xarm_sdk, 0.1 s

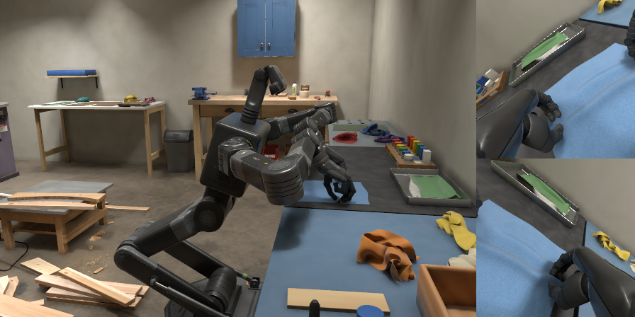R 434 -167 14, 1 7 -100, 100 2 1, 12, tips 17 41 120, 23 66 124, 6 70 124, -10 41 63, -21 39 57. L 424 39 12, 1 -6 -100, -100 -3 -1, 11, tips 16 -38 120, 23 -65 123, 6 -65 122, -10 -40 63, -21 -40 56. Base. Camera 379 -1465 459, -20 95 -24, 98 21 -2
right.set_servo_cartesian([434.0, -167.2, 13.7, 179.2, -3.8, 91.3])
right.set_gripper_position(108)
right.move_thumb(16.8, 40.7, 119.7)
right.move_index(22.7, 65.8, 124.0)
right.move_middle(6.5, 70.1, 123.6)
right.move_ring(-9.7, 40.6, 62.9)
right.move_little(-20.9, 38.9, 56.7)
left.set_servo_cartesian([424.0, 38.9, 12.4, -179.4, -3.6, -88.5])
left.set_gripper_position(99)
left.move_thumb(16.4, -38.4, 120.0)
left.move_index(22.7, -64.6, 123.3)
left.move_middle(6.3, -64.6, 122.2)
left.move_ring(-9.7, -40.0, 62.6)
left.move_little(-20.8, -39.8, 55.9)
base.move(0.0, 0.0, 0.0)

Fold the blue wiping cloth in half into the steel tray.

right.set_servo_cartesian([432.4, -167.3, 11.6, 179.4, -3.8, 91.3])
right.set_gripper_position(330)
right.move_thumb(14.8, 19.7, 124.3)
right.move_index(23.8, 73.8, 125.2)
right.move_middle(6.5, 74.8, 125.6)
right.move_ring(-9.7, 40.6, 64.9)
right.move_little(-21.1, 38.9, 59.2)
left.set_servo_cartesian([422.8, 39.1, 11.0, -179.5, -3.5, -88.6])
left.set_gripper_position(147)
left.move_thumb(15.3, -32.0, 122.6)
left.move_index(22.6, -64.0, 123.9)
left.move_middle(6.3, -64.2, 123.8)
left.move_ring(-9.8, -40.0, 60.5)
left.move_little(-20.8, -39.7, 54.0)
base.move(0.0, 0.1, 0.0)
